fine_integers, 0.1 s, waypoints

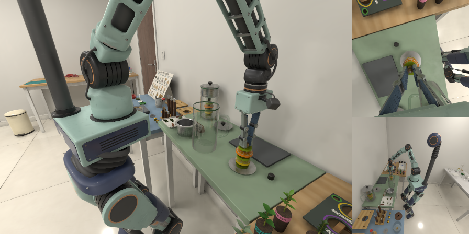R 334 -345 895, 1 -1 -100, -94 34 -1, 17. Base. Camera -177 -501 1205, 65 64 -40, 69 -72 -3
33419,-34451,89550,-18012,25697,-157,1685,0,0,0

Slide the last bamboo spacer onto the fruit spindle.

33419,-34451,89450,-17940,25662,-81,2803,4,-57,0
